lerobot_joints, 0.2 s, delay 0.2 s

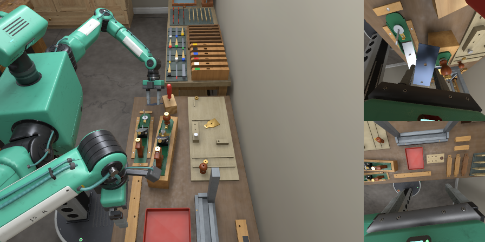R joints 14 118 9 118 125 -96 29, 375 -438 523, 0 0 -100, 0 -100 0, 110. L joints 87 72 -112 116 119 -49 86, 445 259 174, -9 -63 -77, 89 -39 22, 49. Torso joints 691. Base. Camera 497 -705 1116, 7 65 -76, 99 -12 -1
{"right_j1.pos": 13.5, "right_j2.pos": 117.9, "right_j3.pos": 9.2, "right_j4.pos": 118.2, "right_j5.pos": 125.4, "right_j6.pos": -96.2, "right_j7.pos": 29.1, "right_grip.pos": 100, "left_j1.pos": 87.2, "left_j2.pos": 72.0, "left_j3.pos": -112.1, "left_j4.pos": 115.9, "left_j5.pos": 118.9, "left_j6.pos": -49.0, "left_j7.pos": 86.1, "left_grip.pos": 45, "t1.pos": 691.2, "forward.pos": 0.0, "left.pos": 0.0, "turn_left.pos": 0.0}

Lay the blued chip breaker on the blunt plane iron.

{"right_j1.pos": 13.5, "right_j2.pos": 117.9, "right_j3.pos": 9.1, "right_j4.pos": 118.2, "right_j5.pos": 125.3, "right_j6.pos": -96.2, "right_j7.pos": 29.0, "right_grip.pos": 100, "left_j1.pos": 78.1, "left_j2.pos": 69.0, "left_j3.pos": -115.7, "left_j4.pos": 113.8, "left_j5.pos": 123.8, "left_j6.pos": -37.3, "left_j7.pos": 95.7, "left_grip.pos": 38, "t1.pos": 691.3, "forward.pos": 0.0, "left.pos": 0.0, "turn_left.pos": 0.0}
